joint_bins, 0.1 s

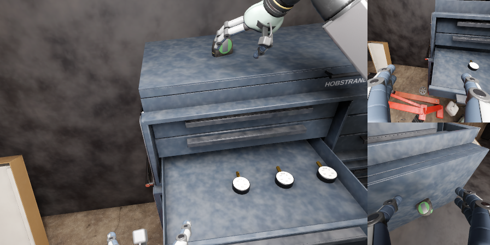R joints 1 132 200 -10 -92 -43, 665 -219 442, 63 -18 -75, 64 66 38, 106, tips 0 -62 146, 12 60 147, -12 60 147. L joints 28 107 23 54 -78 26, 593 239 219, 69 -53 -50, -62 -78 -2, 126, tips 0 75 145, 12 -74 147, -12 -74 147. Torso joints 704. Camera 366 353 660, 55 -59 -59, -77 -64 -8

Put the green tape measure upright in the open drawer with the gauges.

131 126 133 125 135 113 214 128 128 128 128 128 128 128 128 128 128 128 128 128 128 128 255 128 128 128 128 128 128 128 128 128 128
